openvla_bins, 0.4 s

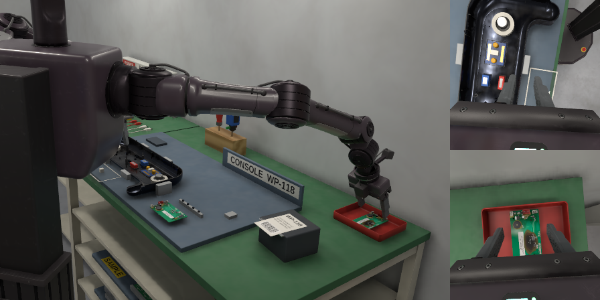R 435 168 1383, 30 78 55, 60 30 -74, 74. L -351 -25 1587, 19 98 8, -75 19 -63, 30. Base. Camera 664, 4 -94 -34

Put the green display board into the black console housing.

121 71 100 129 118 124 172 128 128 128 128 128 128 71 128 128 128
